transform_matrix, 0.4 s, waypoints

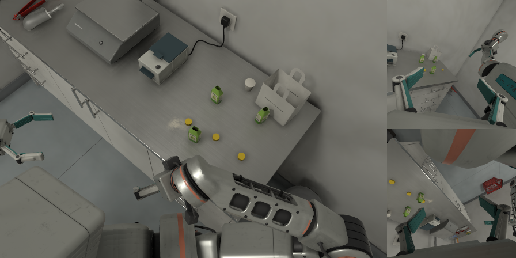R 246 -240 356, 33 28 -90, -45 89 11, 144. L 417 96 309, 0 -100 -7, -96 -2 28, 144. Camera -13 -268 1175, 44 -7 -90, -9 -100 4
right matrix: -0.828 -0.452 0.332 0.246 -0.370 0.885 0.282 -0.240 -0.421 0.110 -0.900 0.356; gripper: 0.144
left matrix: 0.277 -0.961 0.004 0.417 -0.066 -0.023 -0.998 0.096 0.959 0.276 -0.069 0.309; gripper: 0.144

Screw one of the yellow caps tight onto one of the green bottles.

right matrix: -0.824 -0.460 0.332 0.256 -0.358 0.876 0.323 -0.245 -0.440 0.147 -0.886 0.350; gripper: 0.103
